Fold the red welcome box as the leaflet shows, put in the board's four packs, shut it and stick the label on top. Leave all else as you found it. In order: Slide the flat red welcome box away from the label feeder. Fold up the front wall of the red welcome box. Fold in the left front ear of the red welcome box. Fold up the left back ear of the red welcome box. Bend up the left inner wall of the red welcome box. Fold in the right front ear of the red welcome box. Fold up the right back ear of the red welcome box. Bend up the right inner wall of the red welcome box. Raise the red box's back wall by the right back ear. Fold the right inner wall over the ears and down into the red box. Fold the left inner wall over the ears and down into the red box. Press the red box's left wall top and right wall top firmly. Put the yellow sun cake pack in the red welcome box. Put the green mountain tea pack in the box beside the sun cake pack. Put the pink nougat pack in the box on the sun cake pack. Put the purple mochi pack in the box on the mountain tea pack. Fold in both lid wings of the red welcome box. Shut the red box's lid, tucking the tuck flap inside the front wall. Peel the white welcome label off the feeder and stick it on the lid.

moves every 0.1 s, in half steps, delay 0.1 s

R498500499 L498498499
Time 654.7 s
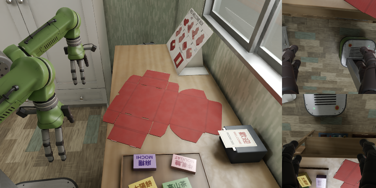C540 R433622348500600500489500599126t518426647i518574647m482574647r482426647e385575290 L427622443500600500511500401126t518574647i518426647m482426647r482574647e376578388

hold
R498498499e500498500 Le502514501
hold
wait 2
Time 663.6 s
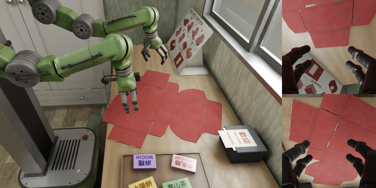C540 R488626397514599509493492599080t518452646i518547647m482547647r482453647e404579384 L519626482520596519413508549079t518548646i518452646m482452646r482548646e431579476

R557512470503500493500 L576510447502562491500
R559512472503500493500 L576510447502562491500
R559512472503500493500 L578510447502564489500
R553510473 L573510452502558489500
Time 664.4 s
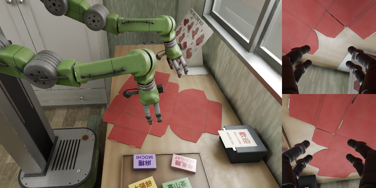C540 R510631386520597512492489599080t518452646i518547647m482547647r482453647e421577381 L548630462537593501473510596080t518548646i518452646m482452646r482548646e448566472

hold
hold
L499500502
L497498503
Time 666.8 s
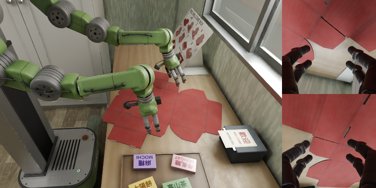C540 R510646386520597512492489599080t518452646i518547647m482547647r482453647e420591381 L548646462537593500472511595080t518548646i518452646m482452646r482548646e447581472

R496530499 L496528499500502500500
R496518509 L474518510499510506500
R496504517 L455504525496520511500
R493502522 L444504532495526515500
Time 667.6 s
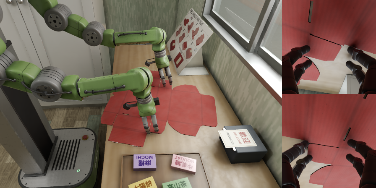C540 R509651392520597512492490599082t518449647i518547647m482547647r482453647e419594383 L532651469524597491494511599079t518547646i518452646m482452646r482548646e441588478

R497502523t500505500 L441502530499504504500t501503501e457538516
R497502523 L441502530499502502500e450540514
R498502525t500505500 L441502530e450534514
R500502525 L441504528e451530511
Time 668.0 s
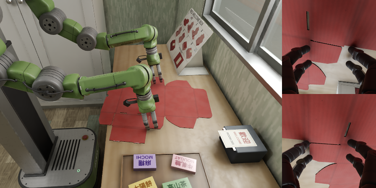C540 R509651396520597512492490599080t518452647i518547647m482547647r482453647e419594384 L520650476522597490497511599081t518549647i518452646m482452646r482548646e431596481

R498502525 L441504528
R498502527 L439504529
R498500525 L444502523t500501500
R500488510t501502501 L467490510
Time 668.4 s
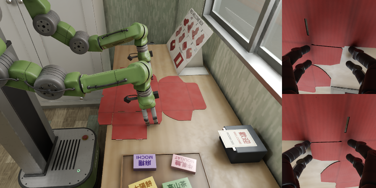C540 R509651401520597512492490599079t518453646i518547647m482547647r482453647e420594386 L509650481522597490497511599081t519549647i518452646m482452646r482548646e420602483

R505472495 L493474496t500500499
R506456490t500499500 L503456493
R501450496t500498500 L501450496t500499499
R498466499t499497499 L500466498t500499500
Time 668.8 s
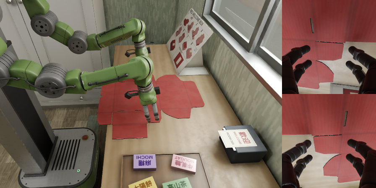C540 R510646402520597512492489599077t519455647i518547647m482547647r482453647e421592386 L506646481521597490497511599081t519549646i518452646m482452646r482548646e417602483

hold
Rt500499500
hold
hold
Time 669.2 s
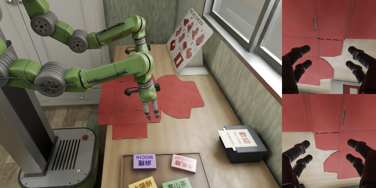C540 R510642402520597512492489599080t518452647i518547647m482547647r482453647e421591386 L506641481521597490497511599080t519548646i518452646m482452646r482548646e418601483

hold
R498498499 L498498499
L497496497
R498498499
hold
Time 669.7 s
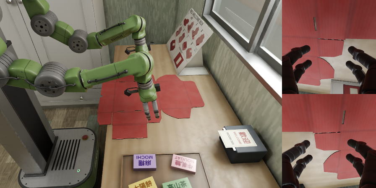C540 R510642401520597512492489599080t519452647i518547647m482547647r482453647e421591386 L506641481521597489497511599080t519548646i518452646m482452646r482548646e418600483

hold
hold
R489500515494480501500 L463498498509518496500t500495499i500506497m500506497r500494497
R479502532488460503500 L427496496517534492500t500490493i500512490m500512490r500488490
R474502537486454501500 L413496496518538490500t500489490i500513487m500513487r500487487
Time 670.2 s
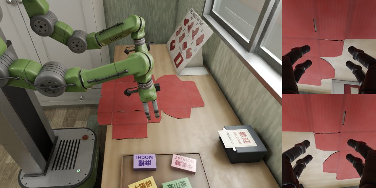C540 R510642402520597512490490599080t519452647i518547647m482547647r482453647e421591386 L505641481521597490499511599080t519548646i518452646m482452646r482548646e415602483

R476504537486454501500 L413496496518540490500t500489487i500511487m500511487r500489487
R478504538486454503500 L415500495519540492500t500495493i500504493m500504493r500496493
R480504538486456503500 L419500494519540492500t500499498i500503497m500502497r500497497
R480506538488456503500e500486518 L422502492519542492500i500501499m500501499r500499499
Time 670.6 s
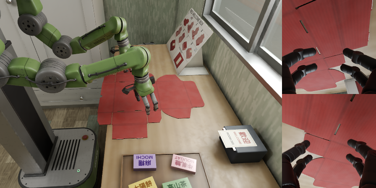C540 R504643411514599507453500588080t519452647i518547647m482547647r482453647e421589390 L485640480528596497531493595049t519534634i518468632m482468632r482532632e395608481

R480506539488454503500 L425502489519542493500t500500499
R483504541490454502500 L430506481519540493500t500496496
R488504544493456504500e504494509 L439508475519542493500t500495498i500505498m500505498r500495498e432512508
R493506547495458503500 L448512469518544496500t500498498i500500499m500500499r500500499
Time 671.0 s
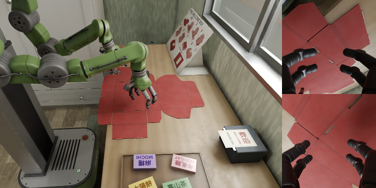C540 R500644419510599502425506566080t519452647i518547647m482547647r482453647e421587394 L469641477534594502558478578049t519534633i518469631m482469631r482531631e376611481

R495506548497458503500 L453514464518544498500t500499499i500499500m500499500r500501500
R497506548497458505500 L458514461518542496500i500498501
R497508548497458505500 L458516461518544496500
R497506550499456504500 L457518459518544498500
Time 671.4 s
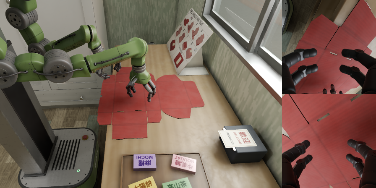C540 R499646428507600501409506542080t519452647i518547647m482547647r482453647e424585399 L459643471537593503577467555045t519531631i518470630m482470630r482530630e364612485

R497506548499458504500 L459518458518544498500
R497506548499458502500 L459516458518544496500
R496506546499460502500 L462514462516540496500
R498502527499476502500 L476508477508526498500
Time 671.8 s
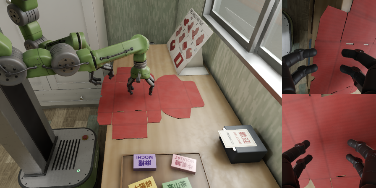C540 R499648441503600500400502506080t519452647i518547647m482547647r482453647e429582405 L449648461541591503590459516046t519531631i518469631m482469630r482531630e357611492

hold
L498500499500500500500
R497500497
hold
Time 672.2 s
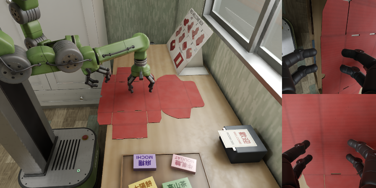C540 R499648445501600500400501495080t519452647i518547647m482547647r482453647e430581407 L447649458542591502590458504046t519531631i518469631m482469630r482531630e356610495

R498502500 L500502498
R498516500 L502522500
R498530500e500506500 L504540501e498500499
R494532499e502500500 L504540501e499504496
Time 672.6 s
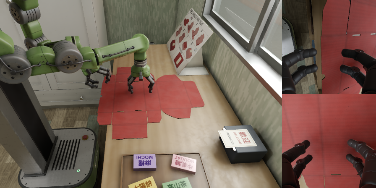C540 R498649445501600500400501495080t519452647i518547647m482547647r482453647e430581407 L447650457543590502590457505046t519531631i518469631m482469630r482531630e356610495

R489528496501500498500e491512496 L506528499500500500500e500502498
R485534495e488516494 L512520499e508506490
R485538495e486524495 L523512501e506504492
R488538494i500503502m500503502 L529504501
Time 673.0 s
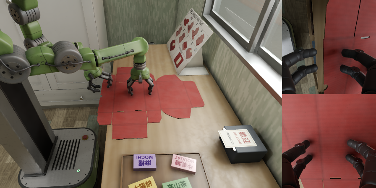C540 R498652445501600501400502495078t519452647i518546645m482546645r482453647e430581407 L449658458542591502591458504046t519531631i518469631m482469630r482531630e356611494

Rm500505502 L533494500
R488538494i500505503 L525480502500500502500
Ri500505503m500506502 L513466503499500504500
Ri500506503 L515452503499500506500
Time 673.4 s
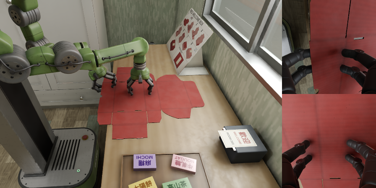C540 R498653445501600501400501495077t519452647i518545645m482545646r482452646e430582407 L454657458542591502591458504046t519531631i518469631m482469631r482531630e360612490

Ri500507503m500507502 L524444505500500510500
R488540494499500496500m500508502 L539444507501500512500m500503499
Ri500509502m500509501 L552450510501500512500m500504499
R488540494m500510501 L559464515500500508500i500505498m500505499
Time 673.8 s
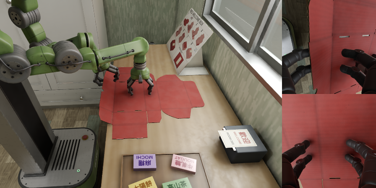C540 R497652445500600501400500495077t519452647i518545646m482544646r482452646e431581408 L459646459536593502593464505049t519531631i518466632m482466632r482531630e369612485

Ri500510502m500511501 L564478518m500506498
Ri500511502m500511501 L566494517i500506498
Rm500512501 L565512516m500506498
Ri500511501 L560530511
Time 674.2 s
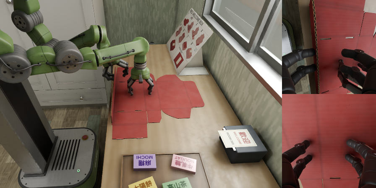C540 R498652445500600501400500495077t519452647i518545646m482545647r482452647e431581408 L470641462532595502594467505048t519531631i518467631m482467631r482531630e383611480

Ri500511501m500512500 L547534507i500505499m500505499
Ri500512501m500512500 L511504502
Rm500513500 L475472500
L455460502i500504500
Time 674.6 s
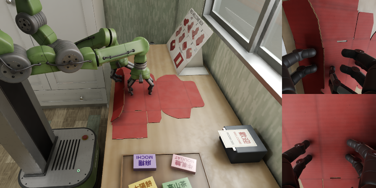C540 R498652445500600501400500495078t519452647i518546647m482546647r482452647e431581408 L479646463532595502595468505047t519531631i518468629m482468629r482531630e389611479

Ri500513501m500513500 L449458504m500502501
Ri500512500m500513499 L466474502i500500501m500501501
Lm500500501
Ri500513500 L498498500i500499501m500499501
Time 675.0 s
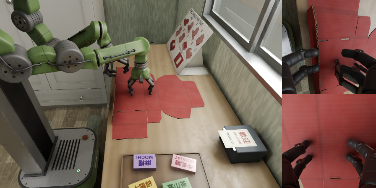C540 R498652445500600501400500495079t519452647i518547647m482548647r482452647e431581408 L470637464533594502594467505042t519531631i518472630m482472630r482531630e382610480

Li500498500
R486534495t500497499i500517500m500508499r500497500 L495500503t500496500i500503500m500501500r500497500
R490514494t500491500i500525499m500512499r500490500 L464502515500500498500t500494500i500505500m500501500r500492500
R494492493t500486500i500533497m500512499r500482500 L433500528t500494500r500490500
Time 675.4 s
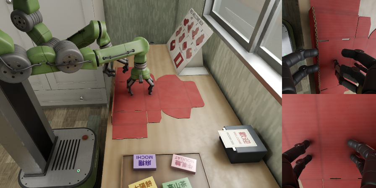C540 R498652445500600500400500495079t519452647i518546646m482558646r482452646e431581408 L469637464533595502594467505043t519530631i518471630m482471631r482531630e382610480

R488478482t500488500i500532495m500503500r500481499 L418498536501500496500i500499500r500495500
R479472470i500505499m500498501r500488499 L416498536501500496500t500498500r500495500
R465484457500500500500i500490502m500495501r500499500 L421502531501500496500t500498500
R459494448i500485504r500504501 L433508528t500498500i500498500
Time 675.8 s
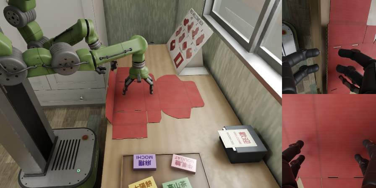C540 R496649441502600500400502495125t519438647i518578643m482566646r482433646e426582404 L454637471535594501593465505035t519524631i518473630m482472631r482523630e362609484

R456500445i500490502 L452520522500500498500t500497500
R457502446i500495501 L471530515t500500499i500504499m500505499r500497499
R463508455500500502500r500501500 L486536509t500495497i500513496m500513495r500489495
R473518465 L493540506t500499500i500505500m500505500r500501500
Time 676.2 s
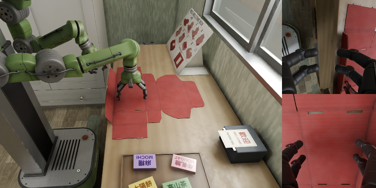C540 R486648430501600500400501495111t519437646i518564647m482563646r482436647e416585397 L443641476537593501593463505034t519522631i518472630m482472631r482520630e347606485

R483528481499500502500 L499540504i500504501m500503501r500503501
R490534492 L505536505t500499500i500504500m500504500r500499500
R491534496 L526524504t500493496i500513494m500513494r500488494
R486538495 L548512503t500500499i500502500m500502500r500499500
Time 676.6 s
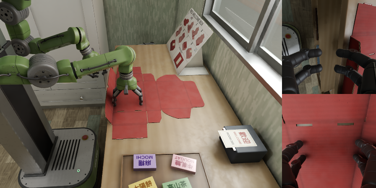C540 R482653425500600500400500495112t519437646i518565646m482564646r482437647e412587394 L443649478537593501593463505025t518520630i518480630m482480630r482519630e344606484

R486540493i500498501m500499501 L562504500t500502501i500496502m500496502r500506502
R486540495 L565502495t500505503r500511505
L558500482500500502500t500502502r500510504
R486540495i500498501r500501501 L542500468501500506500r500508503
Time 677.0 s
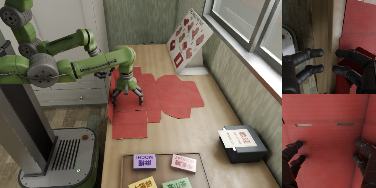C540 R482653425500600501400500495111t519436646i518564646m482563646r482436646e412587394 L454651478538593501593462505023t519520630i518481630m482481630r482516629e356611483

L523498449501500506500r500506502
Rt500501501r500502501 L510496436499500506500
L501490436500500508500
Ri500498502m500500501 L498478449500500510500r500499500
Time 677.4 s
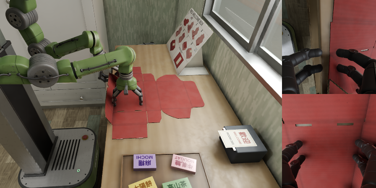C540 R482653425500600501400500495111t519436646i518563646m482563646r482436646e412587394 L460650468534594502594466505025t519520631i518479630m482480630r482525632e367612484

Rt500502501 L497454478499500513500r500498499
Rr500503501 L497434507497500515500r500497499
Rm500500501 L503434522497494515500r500496498
L512444526499488513500i500501500r500496499
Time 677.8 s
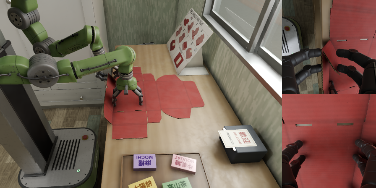C540 R482653425500600500400500495111t519436647i518563646m482563646r482436646e412587394 L458641463526597501596474505025t519520631i518479631m482479631r482525632e374610482

Rr500503501 L525464529498478511500r500497499
Rt499502500 L535480529496470511500
Rt499503500r500504501 L541490527496466509500
L544496529496464507500
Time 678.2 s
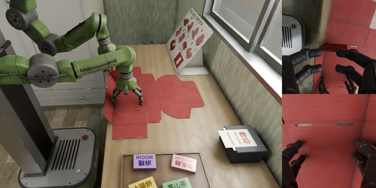C540 R482653425500600500400500495111t519436647i518563647m482563647r482436646e412587394 L463632469517599502596483521025t519520631i518480631m482479631r482521631e384604480

L544498529496464507500
Rm500500501 L544496529497464507500
Ri500497502 L544496529497464507500
Rt500502501r500504502 L544496529496464507500
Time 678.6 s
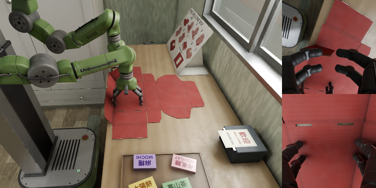C540 R482653425500600501400500495111t518437646i518564647m482563647r482436646e412587394 L472632475510599503588490547025t519520631i518480631m482479631r482521631e395599480

L543498527496464507500
Ri500496501 L543500525496464507500
Re485520495 L542504523496464507500e543470508
L542508521495464505500
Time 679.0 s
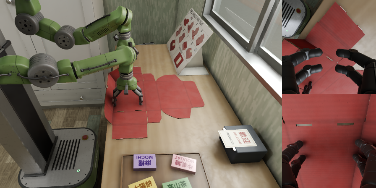C540 R482653425500600501400500495111t518437647i518564647m482563647r482437647e412587394 L480631481504600501574496567025t519520631i518480631m482479631r482521631e407593481

Rr500505501 L541512517493464504500
L540518513493464504500
Rm500499500 L542520511493464504500
Rt501502500i500495501m500499500 L543524508490464502500
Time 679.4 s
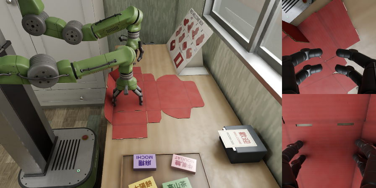C540 R482653425500600501400500495111t518437647i518564647m482563647r482437647e412588394 L489633485499600496553504585025t519520631i518480631m482479631r482521631e416589483

L541526507490466502500
L541526507490466502500
Ri500495502 L540528505490464500500
Re486508495 L538528505490464500500e512504507
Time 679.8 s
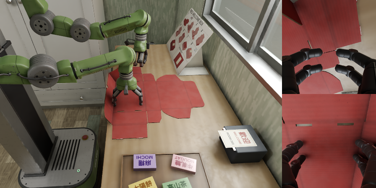C540 R482653425500600501400500495111t519437646i518564646m482563646r482436646e412588394 L499640487498599488524513596025t519520631i518480631m482479631r482521631e425587486

Ri500494502 L536530506490466502500
Rm500499501 L534534504492472502500
L521544501496482501500
Rr500506501 L508552498498492499500
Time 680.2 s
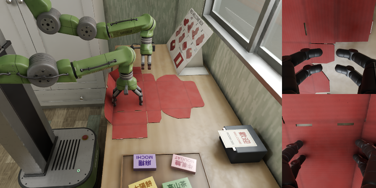C540 R482653425500600501400500495111t519437646i518564646m482563646r482437646e412587394 L507646488500598480499520598025t519520631i518480631m482479631r482521631e431586489

Ri500493502 L504546499500496498500
Ri500493503 L502534500
Rr500506502 L500518498
Rt500501501 L500506498
